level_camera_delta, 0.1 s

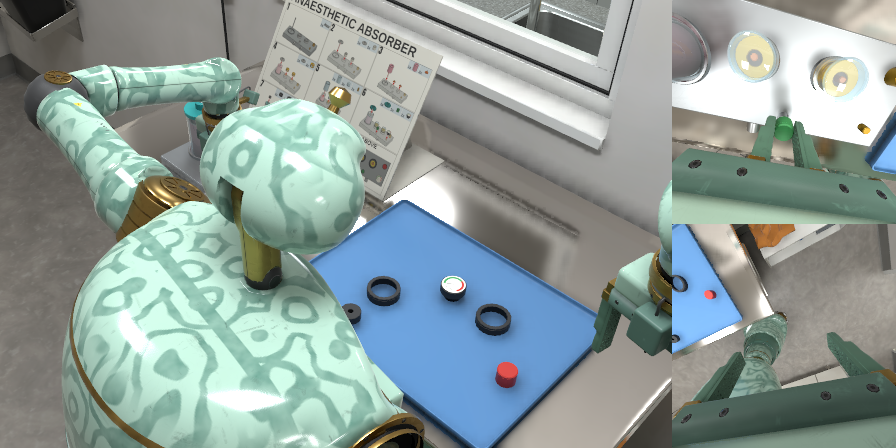R 310 632 491, 0 100 0, 55 0 -84, 110. L -202 912 1182, 0 100 0, 70 0 -71, 23. Base. Camera 993, 0 66 75, 100 0 0

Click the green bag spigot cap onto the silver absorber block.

R500500500 L499501500500500500488 B500500500
